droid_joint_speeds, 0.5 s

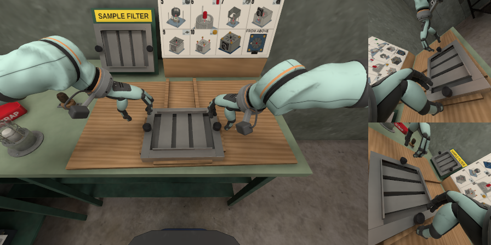R joints 107 73 -88 132 84 -62 76, 456 -102 85, 0 0 -100, 82 57 0, 44, tips 11 11 104, 17 67 105, 3 67 105. L joints 79 74 -52 123 111 -70 26, 463 127 106, 1 -1 -100, -48 88 -1, 43, tips 12 -12 105, 18 -67 106, 3 -67 105. Torso joints 176. Base. Head 0 40. Camera 189 0 424, 61 0 -79, 0 -100 0

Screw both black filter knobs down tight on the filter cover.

[-0.01, 0.43, 0.11, -0.15, 0.65, 0.20, -1.11, 0.45, 0.000, 0.000, 0.000, 0.000, 0.000, 0.000, 0.000, 0.000, 0.000, -0.08, 0.36, 0.13, 0.04, 0.21, 0.03, -0.11, 0.46, 0.000, 0.000, 0.000, 0.000, 0.000, 0.000, 0.000, 0.000, 0.000, 0.000, 0.000, 0.000, 0.000, 0.00, 0.00]
